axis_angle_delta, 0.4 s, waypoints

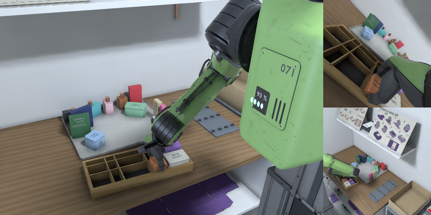R 137 -396 50, -18 -1 -98, 2 -100 0, 50, tips 16 12 125, 20 78 125, 3 77 125, -10 40 67. Base. Camera 450 293 662, -37 -79 -48, -91 42 2

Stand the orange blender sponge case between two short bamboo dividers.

position: 0.0 0.0 -0.1; gripper: 7.0; thumb: -0.2 -1.2 -0.1; index: 0.0 1.0 0.0; middle: 0.0 0.6 0.0; ring: 0.0 0.0 0.0
